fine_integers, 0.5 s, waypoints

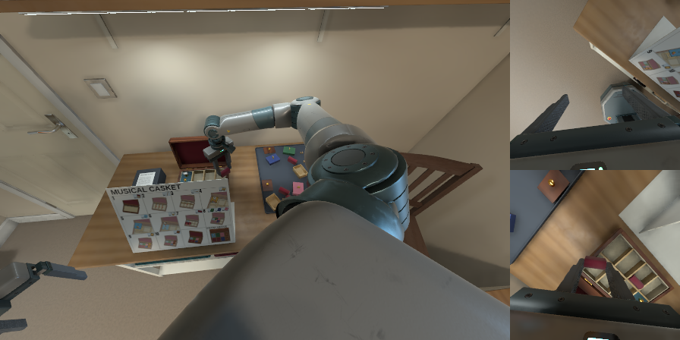R 560 -363 97, -1 0 -100, 14 99 0, 52. L 529 288 190, 0 0 -100, 0 -100 0, 128. Base. Head -50 52. Camera 104 -60 770, 39 -47 -79, -77 -64 0
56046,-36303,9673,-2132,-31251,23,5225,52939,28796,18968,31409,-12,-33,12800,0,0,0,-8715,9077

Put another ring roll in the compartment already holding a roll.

59827,-21456,9336,-10179,-29665,-40,4026,52944,28792,18967,31392,-9,-19,12800,2,-24,2,-8712,9077
